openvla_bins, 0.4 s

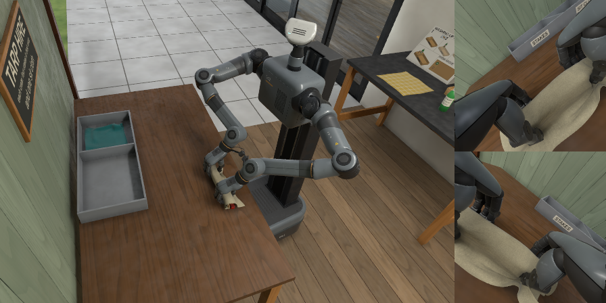R -65 104 1493, -6 76 65, -91 22 -34, 16, tips 17 27 123, 25 64 125, 6 55 123, -13 54 121. L -14 198 1398, -9 68 73, 96 -13 25, 35, tips 17 -11 124, 25 -64 125, 6 -62 125, -14 -59 122. Base. Camera 1129, 7 -72 -69

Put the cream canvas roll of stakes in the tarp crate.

128 102 105 128 128 128 0 128 130 128 128 126 127 128 126 128 128 126 127 128 103 105 128 128 128 26 128 130 129 128 127 129 128 128 128 128 128 128 128 128 128
